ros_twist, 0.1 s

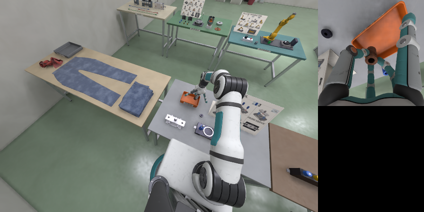R 708 144 957, 0 0 -100, 100 3 0, 27, tips 0 -21 146, 100 -33 140, 13 18 146, -13 17 146, -98 -32 141. Base. Camera 6 217 1790, 46 22 -86, 42 -91 0

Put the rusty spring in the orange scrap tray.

twist: {linear: {x: 0.010, y: -0.003, z: -0.019}, angular: {x: 0.00, y: 0.00, z: 0.00}}
gripper: {position: 0.012}
thumb: {thumb_x: 0.000, thumb_y: 0.000, thumb_z: 0.000}
index: {index_x: 0.000, index_y: 0.000, index_z: 0.000}
middle: {middle_x: 0.000, middle_y: 0.000, middle_z: 0.000}
ring: {ring_x: 0.000, ring_y: 0.000, ring_z: 0.000}
little: {little_x: 0.000, little_y: 0.000, little_z: 0.000}
cmd_vel: {linear: {x: 0.000, y: 0.000}, angular: {z: 0.00}}
